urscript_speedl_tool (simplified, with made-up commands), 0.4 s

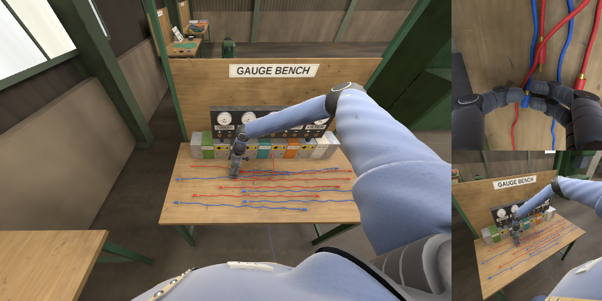R 48 877 621, -12 99 7, -5 6 -100, 7, tips 0 -16 158, 15 14 160, -15 14 160. Base. Camera 884, 0 74 68, 100 0 0

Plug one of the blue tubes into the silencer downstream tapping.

speedl(in_tool([0.000, 0.000, 0.000, 0.00, 0.00, 0.00]), a=5)
rq_move(251)
set_thumb([0.000, -0.004, 0.000])
set_index([0.000, -0.011, 0.000])
set_middle([0.000, 0.000, 0.000])
set_base([0.000, 0.000, 0.000])
